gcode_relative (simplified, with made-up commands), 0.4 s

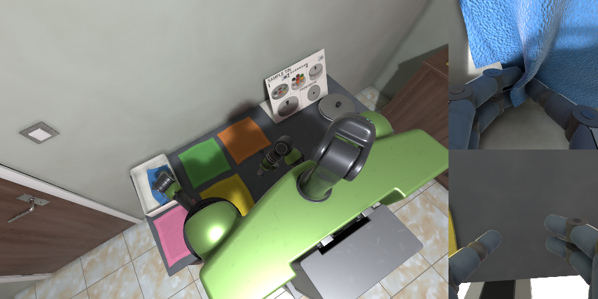R 288 -123 882, 0 0 -100, 0 -100 0, 43, tips 0 -30 145, 12 29 146, -12 29 146. L 529 354 805, 0 0 -100, 100 6 0, 1, tips 0 9 146, 12 -10 147, -12 -8 147. Base. Camera -17 188 1980, 44 -15 -89, -50 -86 -10

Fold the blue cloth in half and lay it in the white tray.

T1 G91 G1 X0.0 Y0.0 Z0.0 A0.0 B0.0 C0.0 S42.4
T2 G91 G1 X-0.2 Y2.7 Z14.2 A0.0 B0.0 C0.0 S0.0
T2 M100 (thumb) 0.0 -7.2 -5.5
T2 M100 (index) 0.0 5.7 -3.0
T2 M100 (middle) 0.0 6.0 -3.2
